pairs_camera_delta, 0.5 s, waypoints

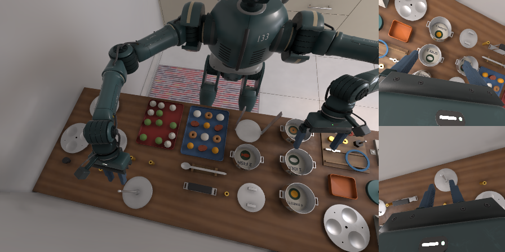R -243 179 579, -5 78 62, -97 -18 15, 36. L 427 65 582, 3 79 62, -100 -2 7, 110. Base. Camera 833, -6 -37 -93

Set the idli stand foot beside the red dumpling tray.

R: position x=+0 y=-1 z=-1 rotation rx=-0.1 ry=+0.0 rz=+0.0 | L: position x=+0 y=-1 z=+0 rotation rx=-0.1 ry=+0.0 rz=+0.0 | base forward=+29 left=-10 turn_left=+0.9
